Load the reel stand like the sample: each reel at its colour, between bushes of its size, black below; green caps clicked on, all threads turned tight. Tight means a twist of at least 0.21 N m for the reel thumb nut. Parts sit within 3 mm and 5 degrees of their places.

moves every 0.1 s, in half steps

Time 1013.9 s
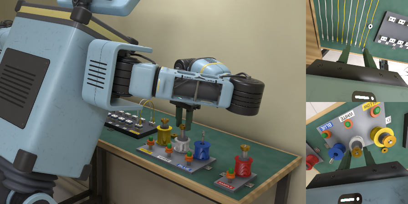C518 R531630572500600500430500571037e564576503 L419616667500600500573500432039e342564663

R500500500500394498500
R500498500500394498500
R500500500500394500500
R500500500500394500500
R500500500500394500500e500494500
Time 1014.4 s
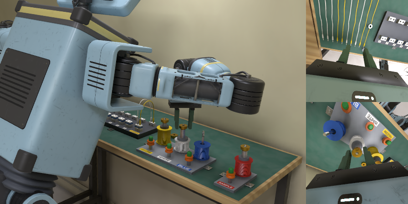C518 R531630572500600500402500481037e564576503 L419616667500600500573500432039e342564663

R500500500500394500500
R502500500500394500500
R500500500500396500500e503492496
R500500500502394500500
R500500500500394500500
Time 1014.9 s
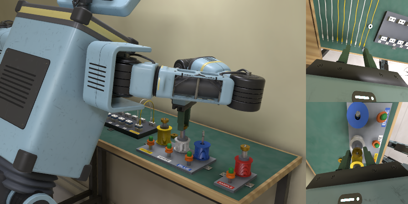C518 R531630572500600500452500412037e564574503 L419616667500600500573500432039e342564663

R500500500500394500500
R500500500500394500500e500494500
R500500500500394498500
R500500500500394498500
R500500500500394500500
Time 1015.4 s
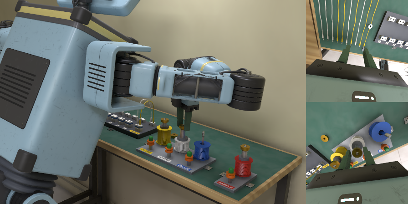C518 R531630572500600500555500416037e564573503 L419616667500600500573500432039e342564663

R500500500500394500500e500494502
R500500500500394500500
R500500500500394500500
R500500500500400500500
R500500500500436500500e500494502
